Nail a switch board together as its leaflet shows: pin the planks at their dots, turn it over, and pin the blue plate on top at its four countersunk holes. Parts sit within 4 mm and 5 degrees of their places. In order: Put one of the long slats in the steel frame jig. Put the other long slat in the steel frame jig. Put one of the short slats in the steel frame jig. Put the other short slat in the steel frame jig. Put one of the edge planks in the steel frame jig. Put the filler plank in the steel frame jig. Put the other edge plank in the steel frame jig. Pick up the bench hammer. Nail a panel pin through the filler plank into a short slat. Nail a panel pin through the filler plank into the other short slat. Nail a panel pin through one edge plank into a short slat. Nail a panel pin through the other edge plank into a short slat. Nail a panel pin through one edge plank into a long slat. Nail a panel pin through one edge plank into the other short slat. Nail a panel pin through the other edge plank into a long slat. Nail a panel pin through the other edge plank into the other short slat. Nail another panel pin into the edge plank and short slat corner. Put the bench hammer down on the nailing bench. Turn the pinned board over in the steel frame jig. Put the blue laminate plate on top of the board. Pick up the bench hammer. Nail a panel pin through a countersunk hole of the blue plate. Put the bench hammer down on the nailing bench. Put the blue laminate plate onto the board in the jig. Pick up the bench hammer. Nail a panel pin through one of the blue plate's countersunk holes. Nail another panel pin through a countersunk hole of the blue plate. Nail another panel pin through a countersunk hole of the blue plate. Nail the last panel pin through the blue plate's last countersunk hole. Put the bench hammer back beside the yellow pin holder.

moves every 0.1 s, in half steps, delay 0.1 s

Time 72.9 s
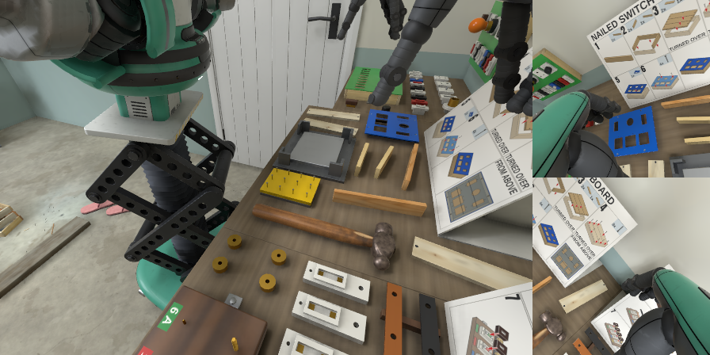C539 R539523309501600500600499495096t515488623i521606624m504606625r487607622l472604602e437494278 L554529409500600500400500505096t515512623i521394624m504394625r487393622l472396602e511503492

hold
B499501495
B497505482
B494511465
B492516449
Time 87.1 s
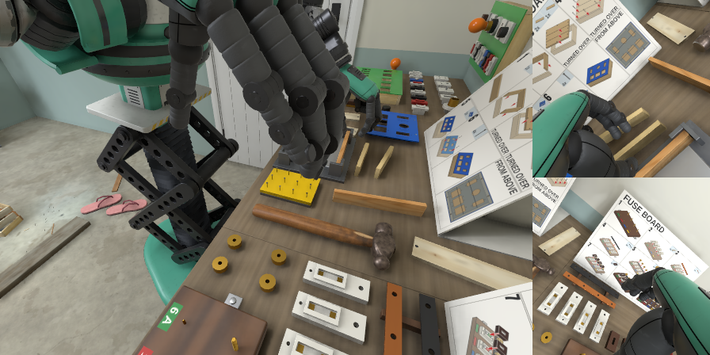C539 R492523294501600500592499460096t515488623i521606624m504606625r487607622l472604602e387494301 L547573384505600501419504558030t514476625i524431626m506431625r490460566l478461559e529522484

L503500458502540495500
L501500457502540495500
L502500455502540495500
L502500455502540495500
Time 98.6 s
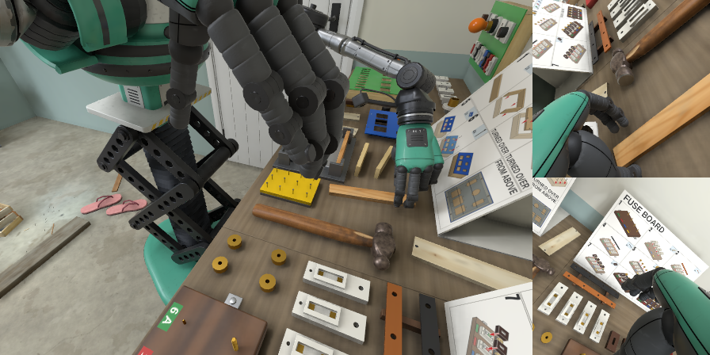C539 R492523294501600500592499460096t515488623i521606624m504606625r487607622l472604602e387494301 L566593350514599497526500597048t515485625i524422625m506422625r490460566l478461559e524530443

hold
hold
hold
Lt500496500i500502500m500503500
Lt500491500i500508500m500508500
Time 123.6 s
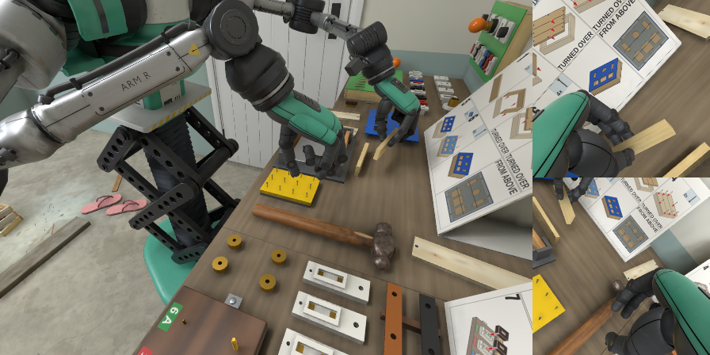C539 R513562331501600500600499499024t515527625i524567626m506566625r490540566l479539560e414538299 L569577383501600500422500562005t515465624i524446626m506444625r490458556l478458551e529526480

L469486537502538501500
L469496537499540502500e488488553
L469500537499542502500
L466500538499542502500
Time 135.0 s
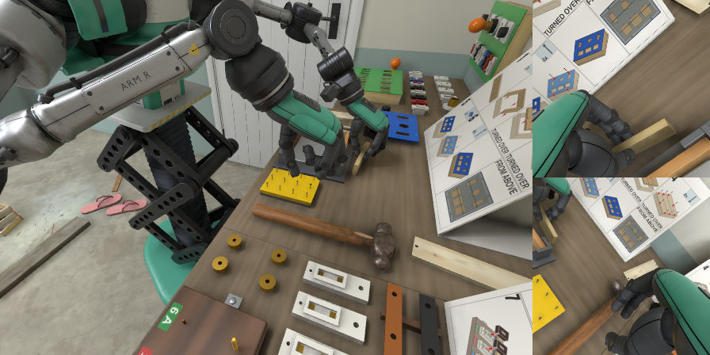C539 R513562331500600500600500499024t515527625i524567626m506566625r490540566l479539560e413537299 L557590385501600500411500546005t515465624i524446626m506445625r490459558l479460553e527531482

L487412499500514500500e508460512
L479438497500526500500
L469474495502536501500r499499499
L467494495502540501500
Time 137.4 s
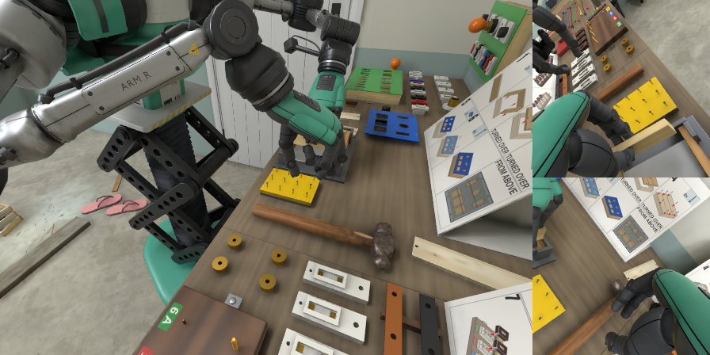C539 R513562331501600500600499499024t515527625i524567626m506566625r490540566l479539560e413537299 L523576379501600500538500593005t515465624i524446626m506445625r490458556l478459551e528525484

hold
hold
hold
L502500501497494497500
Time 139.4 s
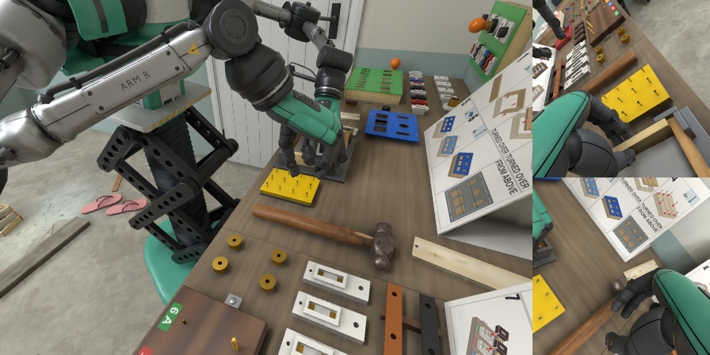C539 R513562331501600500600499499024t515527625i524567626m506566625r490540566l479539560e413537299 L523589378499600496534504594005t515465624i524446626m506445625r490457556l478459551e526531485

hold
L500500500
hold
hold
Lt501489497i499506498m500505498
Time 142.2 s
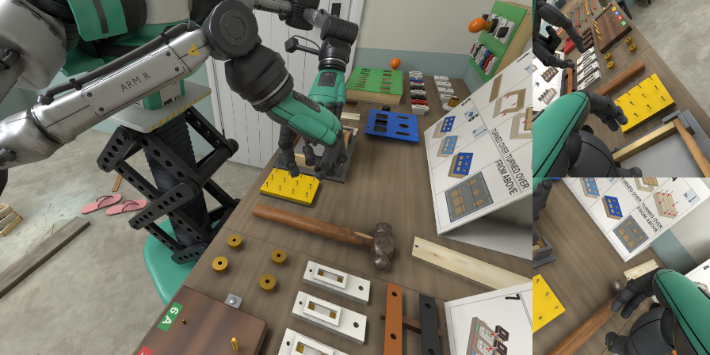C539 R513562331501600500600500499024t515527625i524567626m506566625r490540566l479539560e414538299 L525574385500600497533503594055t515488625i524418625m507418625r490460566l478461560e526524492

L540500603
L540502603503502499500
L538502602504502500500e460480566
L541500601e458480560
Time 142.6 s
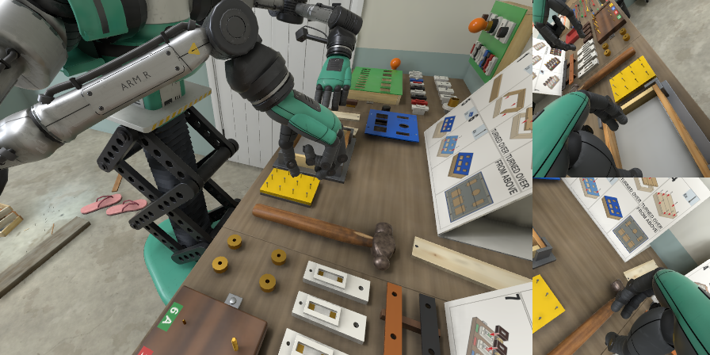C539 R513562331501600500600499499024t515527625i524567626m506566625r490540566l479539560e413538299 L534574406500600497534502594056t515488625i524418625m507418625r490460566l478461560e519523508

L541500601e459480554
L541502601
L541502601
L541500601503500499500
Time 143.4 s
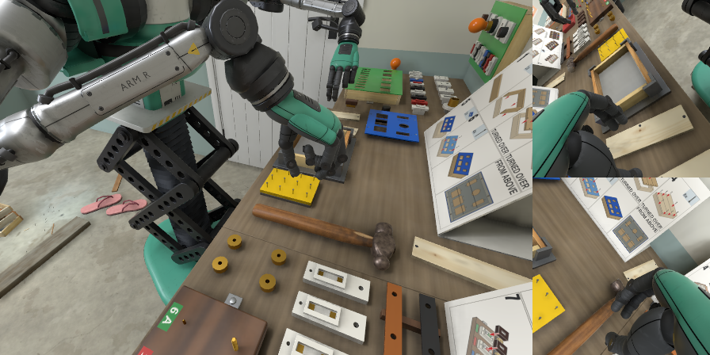C539 R513562331501600500600499499024t515527625i524567626m506566625r490540566l479539560e414538299 L550574447500600499534501594056t515488625i524418625m507418625r490460566l478461560e503516526

L516562538
L507562514
L500548504500500500500
L498526499
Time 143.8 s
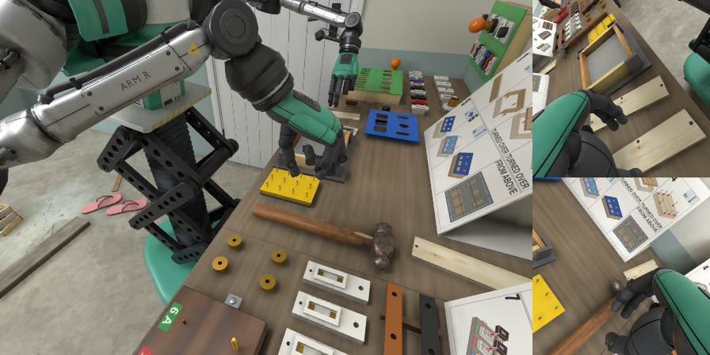C539 R513562331500600500600500499024t515527625i524567626m506566625r490540566l479539560e414538299 L554585457500600501534499594056t515488625i524418625m507418625r490460566l478461560e502517527

hold
hold
hold
L502516501
L502530501
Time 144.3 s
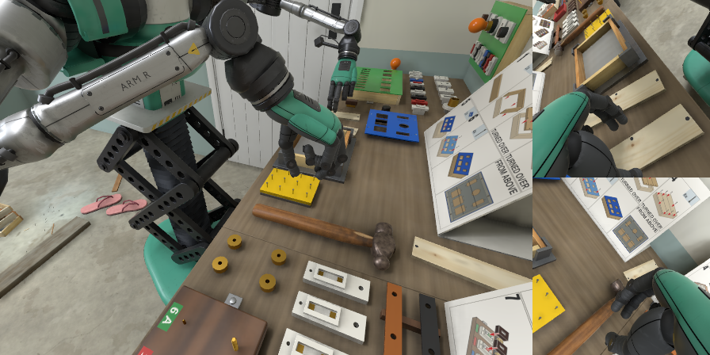C539 R513562331501600500600499499024t515527625i524567626m506566625r490540566l479539560e414538299 L554588457500600501534499594056t515488625i524418625m507418625r490460566l478461560e502518527

L502538501
L500530500
L499520502
hold
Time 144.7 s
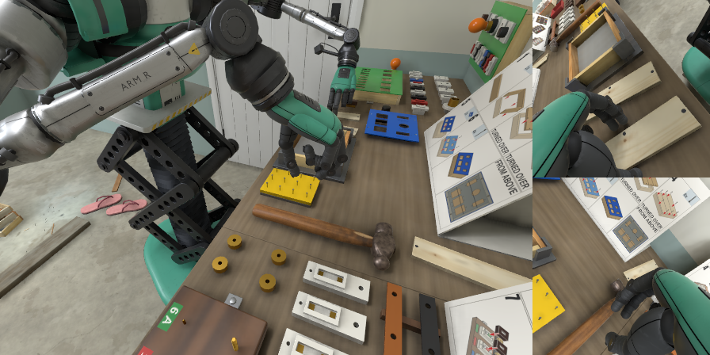C539 R513562331500600500600500499024t515527625i524567626m506566625r490540566l479539560e414538299 L554595457500600501534499594056t515488625i524418625m507418625r490460566l478461560e503520526

hold
hold
Lt500496500i500503500m500503500
Lt500494500i500509500m500508500
Li500505500m500510500
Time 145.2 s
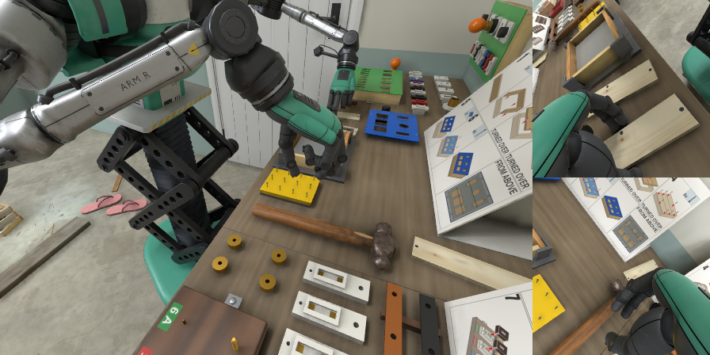C539 R513562331501600500600499499024t515527625i524567626m506566625r490540566l479539560e414538299 L554595457500600500534499594054t515487625i524419625m507418625r490460566l478461560e503520526

Lt500495500i500505500m500505500
Lt500496500i500504500m500504500
Lt500498500i500501500m500501500
Lt501494499i500501500m500503499r500500497l501499498
hold
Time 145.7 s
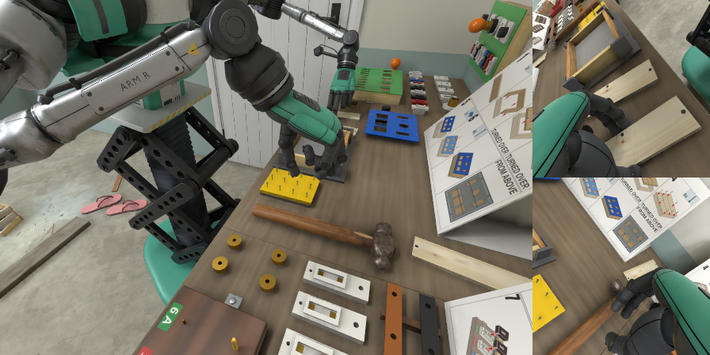C539 R513562331501600500600499499024t515527625i524567626m506566625r490540566l479539560e414538299 L554595457500600501534499594045t515485625i524425625m507425625r490460566l478461560e503520526

Lt501493499i500503500m500504499r500500497l501500497
Lt500494499r500500497l500500497
hold
hold
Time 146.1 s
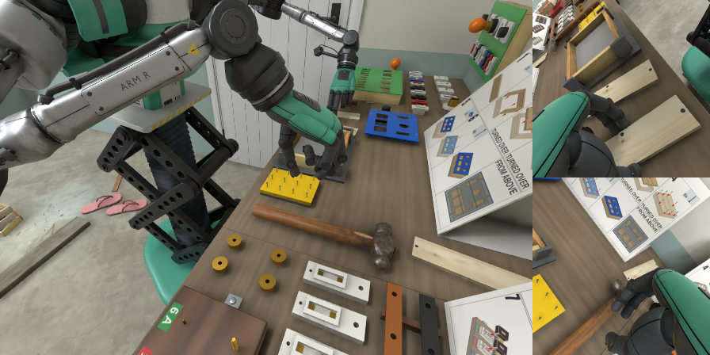C539 R513562331501600500600499499024t515527625i524567626m506566625r490540566l479539560e414538299 L554595457500600501534499594043t515484624i524425625m507426625r490460562l479461556e503520526

L500480500r500499498l500499498
L499456497
L501430494498498499500
L497420488500494500500
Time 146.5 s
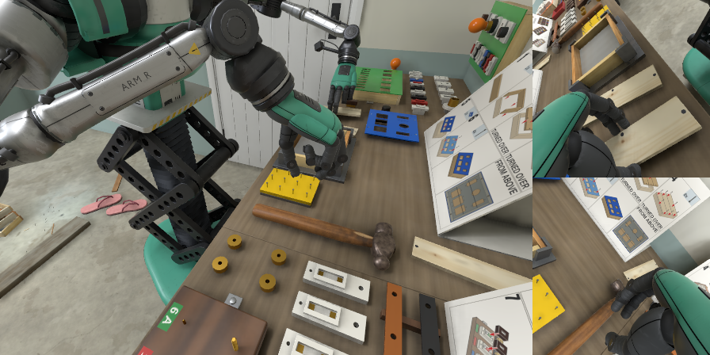C539 R513562331500600500600500499024t515527625i524567626m506566625r490540566l479539560e414538299 L554590457500600501534499594043t515484624i524426626m507426625r490459560l478460554e503519526

L494430473500482500500
L491452457500470500500
L490476448500464500500
L489490445500462500500
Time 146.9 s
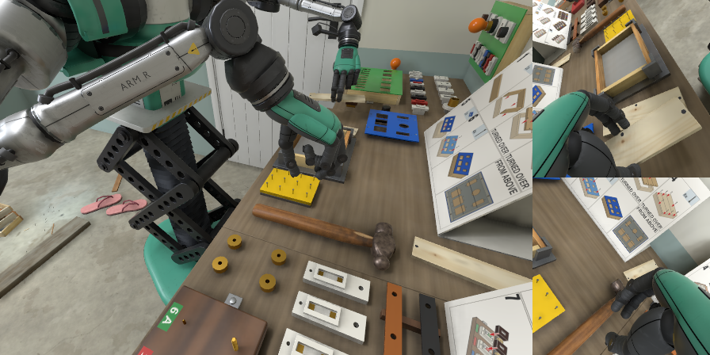C539 R513562331501600500600499499024t515527625i524567626m506566625r490540566l479539560e414538299 L553578450501600501520499598043t515484624i524426626m507426625r490459560l478460554e501516528

L487498444500462500500
L486500446498462499500e503494499
L487500444498462499500
L489498445498460499500
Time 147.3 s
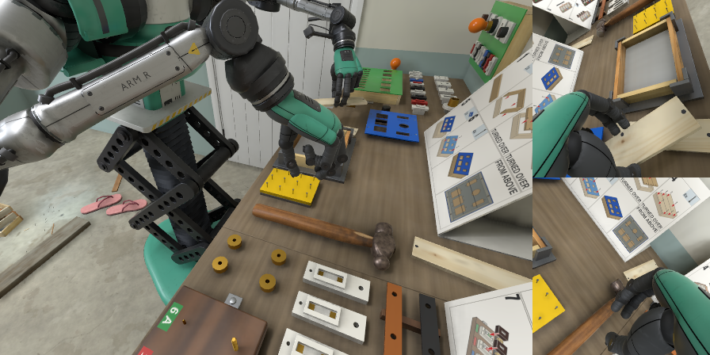C539 R513562331501600500600499499024t515527625i524567626m506566625r490540566l479539560e414538299 L551577439501600501493499600043t515484624i524426626m507426625r490459560l478460554e501515528

L487500444499460502500
L486500446500462500500
L487500444500462500500
L487500444500460500500
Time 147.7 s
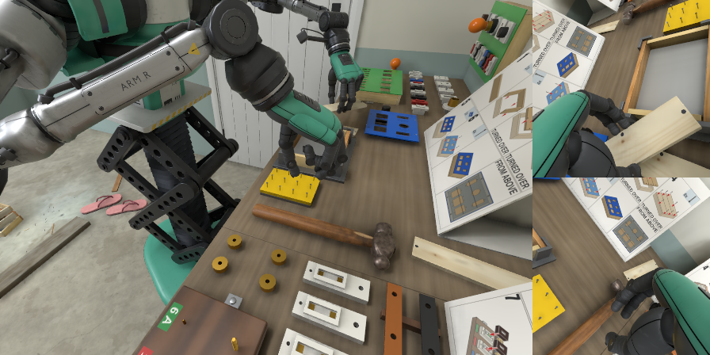C539 R513562331500600500600500499024t515527625i524567626m506566625r490540566l479539560e413538299 L548577428500600501467499594043t515484624i524426626m507426625r490459560l478460554e504516526

L487498444498460499500
L487498444498462499500
L489498445500462500500
L489500445500460500500
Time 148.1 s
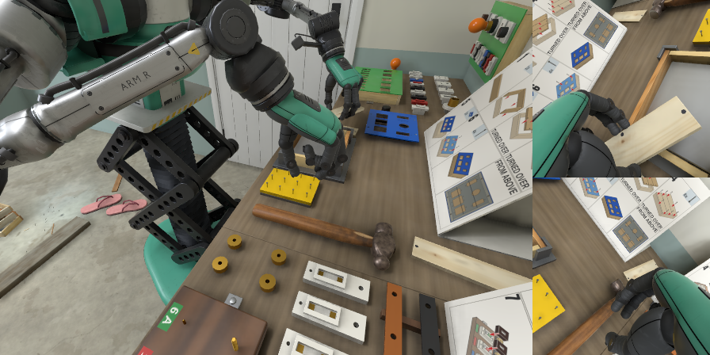C539 R513562331501600500600499499024t515527625i524567626m506566625r490540566l479539560e414538299 L546577417500600500443500582043t515484624i524426626m507426625r490459560l478460554e510520520

L487500444500460500500
L487500444500460500500e541520437
L489498445501462498500
L489498445501462498500
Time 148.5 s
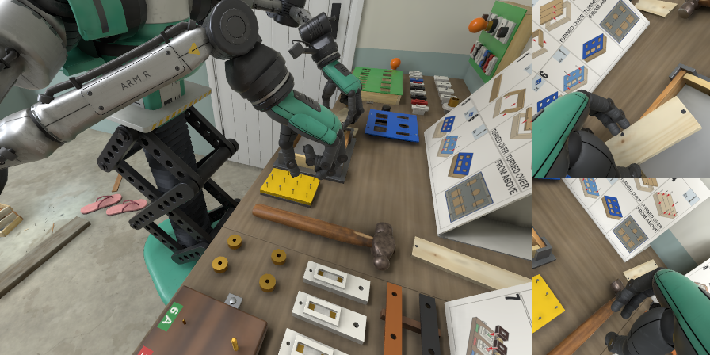C539 R513562331501600500600499499024t515527625i524567626m506566625r490540566l479539560e413537299 L544577405500600500422499563043t515484624i524426626m507426625r490459560l478460554e518525508

L486504446500462500500
L489510451500466500500
L493522466500476500500
L496530483501488498500
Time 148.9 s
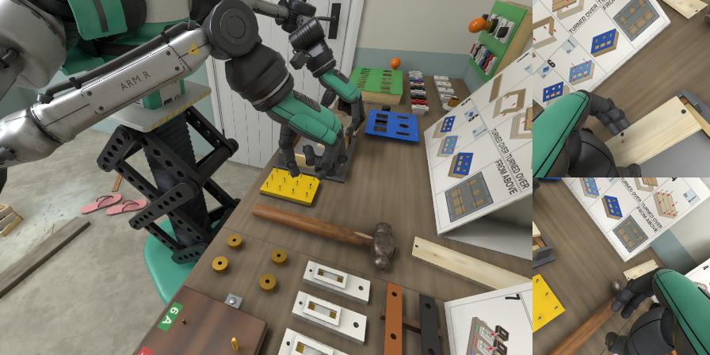C539 R513562331500600500600500499024t515527625i524567626m506566625r490540566l479539560e413537299 L542579395500600500409500542043t515484624i524426626m507426625r490459560l478460554e524530493

L498522495
hold
L499500502498500499500
hold
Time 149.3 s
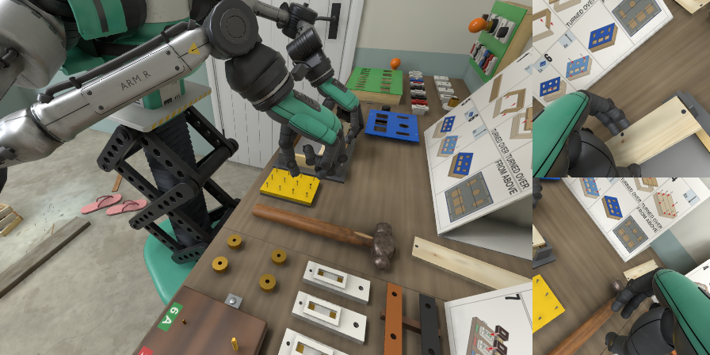C539 R513562331501600500600499499024t515527625i524567626m506566625r490540566l479539560e413537299 L541582394501600501408500539043t515484624i524426626m507426625r490459560l478460554e525532489

L500498500
L503500499
L503502499502500501500
L502508501
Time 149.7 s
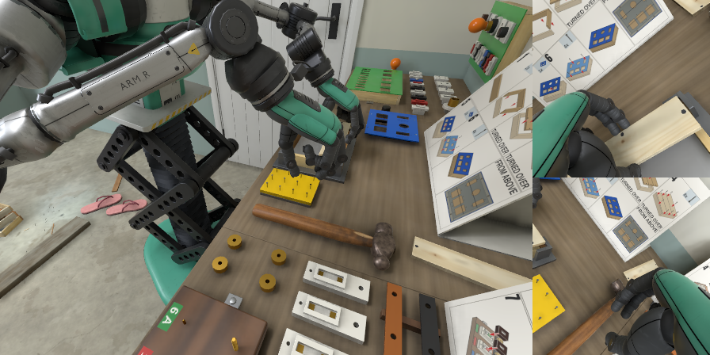C539 R513562331501600500600499499024t515527625i524567626m506566625r490540566l479539560e413537299 L542583394501600500408501539043t515484624i524426626m507426625r490459560l478460554e525532489

L500510500
L501510498
L500504496
L500502496
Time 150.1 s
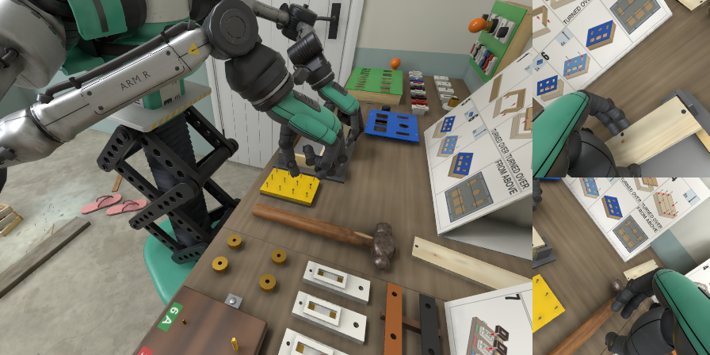C539 R513562331501600500600500499024t515527625i524567626m506566625r490540566l479539560e413537299 L542584393500600501408500539043t515484624i524426626m507426625r490459560l478460554e525533489

L501504498495500502500
L502504501
L506502501
hold
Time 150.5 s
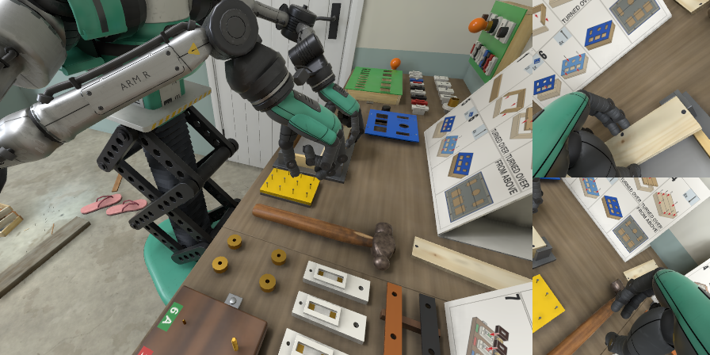C539 R513562331501600500600499499024t515527625i524567626m506566625r490540566l479539560e413537299 L542585393499600499408500539043t515484624i524426626m507426625r490459560l478460554e524534489

L502502501
hold
hold
hold
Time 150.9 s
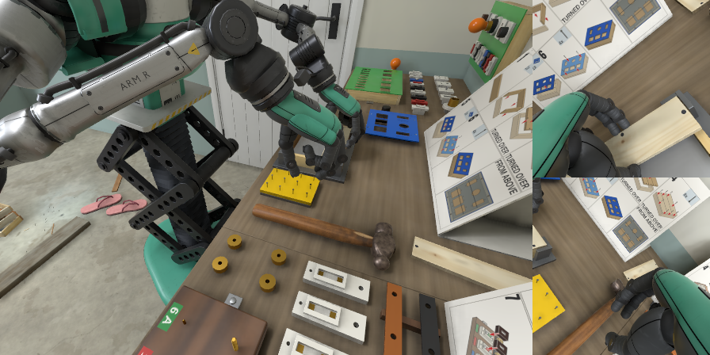C539 R513562331501600500600499499024t515527625i524567626m506566625r490540566l479539560e413537299 L542586393499600499408500539043t515484624i524426626m507426625r490459560l478460554e524534490

Lt500495500m500502500r500499499
Lt500498500i500501500m500501500r500499500
Lt500501500i500499500m500499500r500501500
Lt500501500i500498500m500499500r500501500
Lt500502500i500498500m500498500
Lt500503500i500497500m500497500
Lt500505500i500493500m500493500r500500501l500500501
Li500493500r500500503l500501502
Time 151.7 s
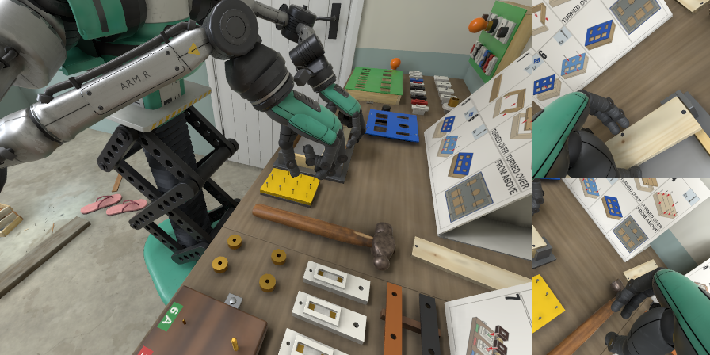C539 R513562331501600500600499499024t515527625i524567626m506566625r490540566l479539560e413537299 L542586393499600499408500539050t515487624i524423626m507422625r490460559l478460554e524534490

Lt500502500r500500504l500501504
Lm500498500r500500504l501501504
hold
Lr500500502
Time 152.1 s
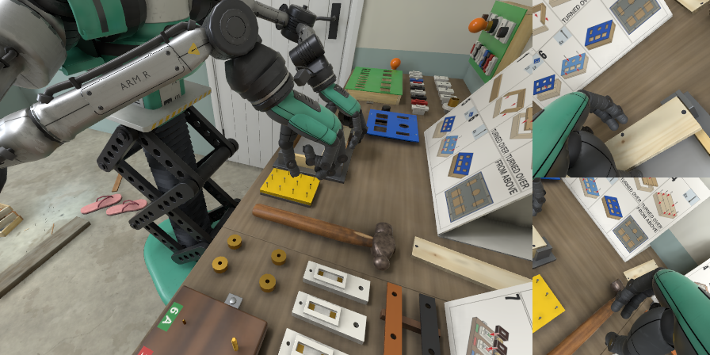C539 R513562331501600500600499499024t515527625i524567626m506566625r490540566l479539560e413537299 L542586393499600499408500539058t515490624i524417626m507417625r490460564l479461558e524534490

Lr500500502l500500501
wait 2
Rt501499500i500502500
Rt500491501i499511502m499493496
Rt500477502i497525502m499482478
Rt500468500i494530500m500479462
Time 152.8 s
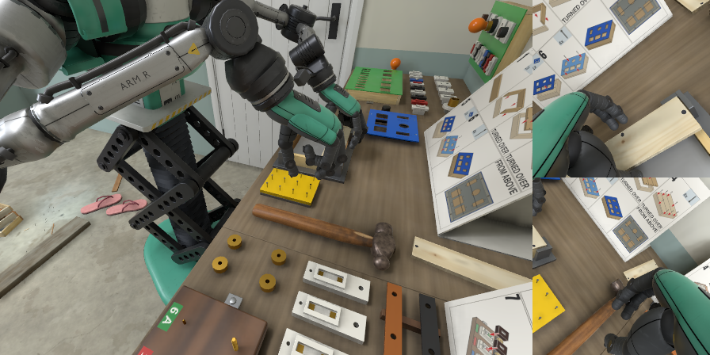C539 R513562331501600500600499499030t515523625i523574627m505562622r490540566l479539560e413537299 L542586393499600499408500539059t515490624i524416626m507417625r490460566l479461559e524534490

Rt501470497i495527496m501486461
Ri494515496m501495476
hold
Rt500497499m500500495
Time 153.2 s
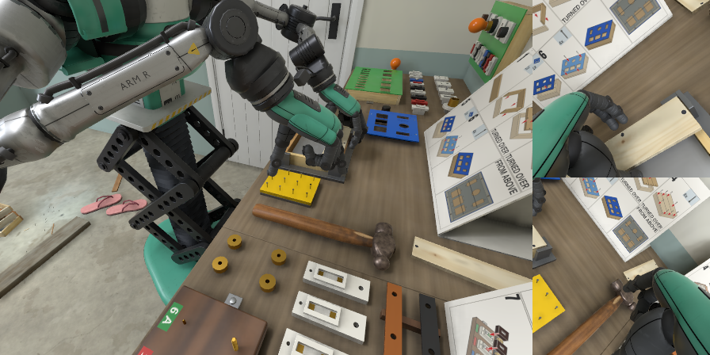C539 R513562331501600500600499499069t515490624i516605624m506543579r490540566l479539560e413537299 L542586393499600499408500539059t515490624i524416626m507417625r490460566l479461559e524534490

Rm500501496
R507502499498496499500t500509501i500495501 L500484500e504488500
R520506494493488497500t499515502i500489502 L500458500e508478501
R535512489488480493500t499515501i500489501 L505434513500502500500e505468518
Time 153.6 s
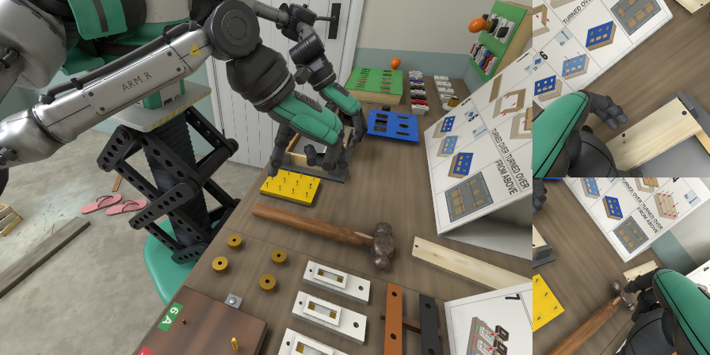C539 R514562331501600499600499501064t516493624i515602625m506544575r490540566l479539560e414537299 L542584393500600498408500539059t515490624i524416626m507417625r490460566l479461559e524533490

R547516488484472491500t500512500i500488500 L514422539500506500500
R554516486482468490500t500509500i500488500 L525432568500512500500
R557516485481466489500t500504500i500495501m500500499 L534458591502516501500
R557518484481466488500t501514499i501486500m500500497r500500498l500500498 L539478605502520501500
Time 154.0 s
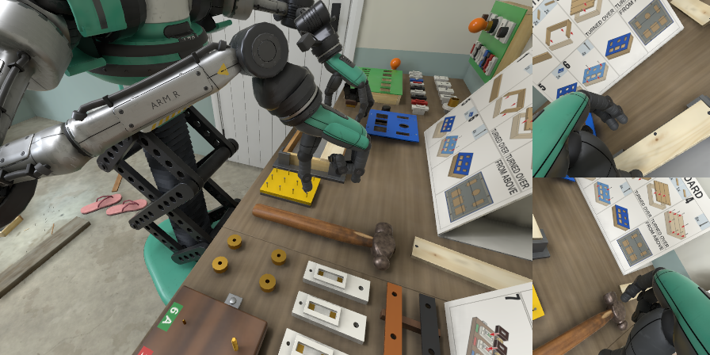C539 R524565328508599489598495520041t515509625i515586625m506544575r490540566l479539560e419540301 L546570402500600499410500544059t515490624i524416626m507417625r490460566l479461559e524526498

R557518484481466488500t500501500i500499500m500500499r500501500l501500500 L540486609500520500500
R556518483483466488500t501510499i501489499m500500499r500500499l500500499 L537486610500520500500
R556518483481466488500t499495500i499504500m500500502r500500501l500500501 L534484611500520500500
R556520483481466488500 L530486611502520501500
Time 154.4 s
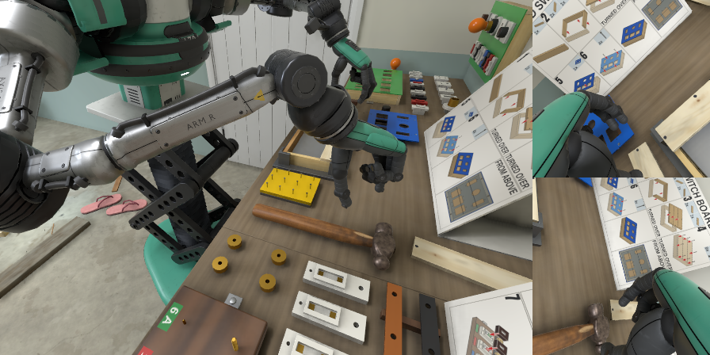C539 R536569324519596480589492544029t516517624i516578626m506544573r490540565l479539559e426543303 L554567424500600499417500556059t515490624i524416626m507417625r490460566l479461559e511519519

R556518483481466488500m500500501 L527486612502518501500
R556518481481468489500t500497500 L525486607500518500500
R556518481481468489500 L523486602501518498500
R556520481481466489500 L518490584501516498500
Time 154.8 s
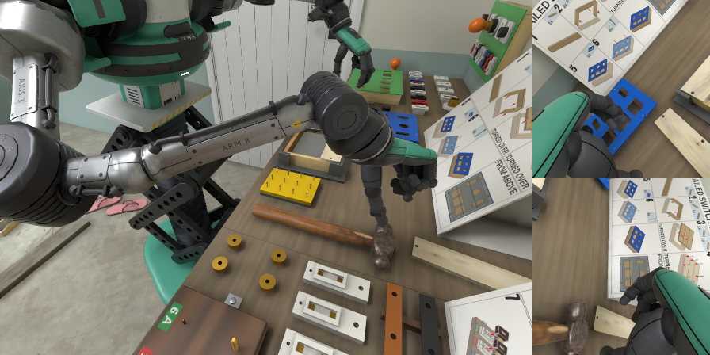C539 R548573320531591473576493564037t515511624i515583626m506544574r490540566l478539559e434544305 L559564446500600500426500567059t515490624i524416626m507417625r490460566l479461559e495511532

R555520480481466488500 L513494565502512501500
R562526477483468488500 L509496539
R576536472484472491500 L504498517500502500500
R582544466488480493500
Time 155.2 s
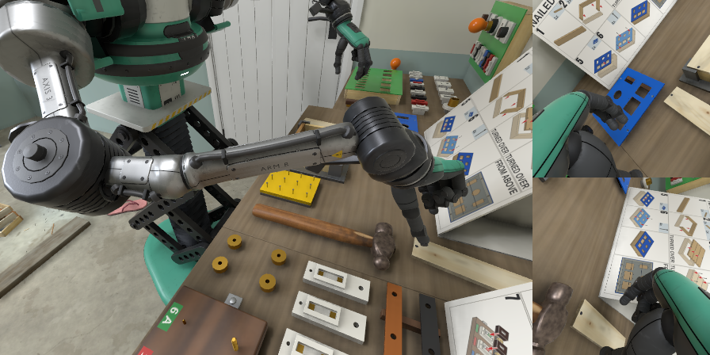C539 R561578315544585471559497581038t515510624i515583626m506544574r490540566l478539559e443545309 L562563458500600500430500572059t515490624i524416626m507417625r490460566l479461559e487507536

R581546465 L500500500
R567542471
R551532479498500499500
R530520487
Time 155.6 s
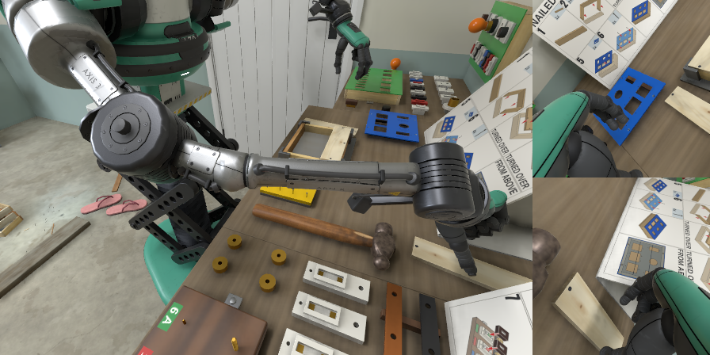C539 R576587309548583471554499584038t515510624i515583626m506544574r490540566l478539559e460542320 L562563458500600500430500572059t515490624i524416626m507417625r490460566l479461559e487507536

hold
hold
hold
hold
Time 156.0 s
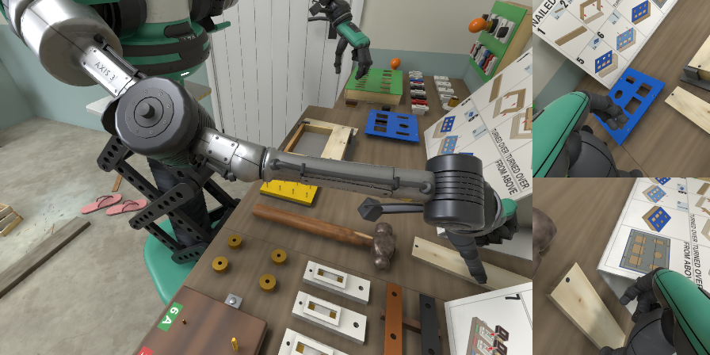C539 R579588308548583471554499584038t515510624i515583626m506544574r490540566l478539559e466539325 L562563458500600500430500572059t515490624i524416626m507417625r490460566l479461559e487507536

R501516498
R503528499
R502534501
R502526501
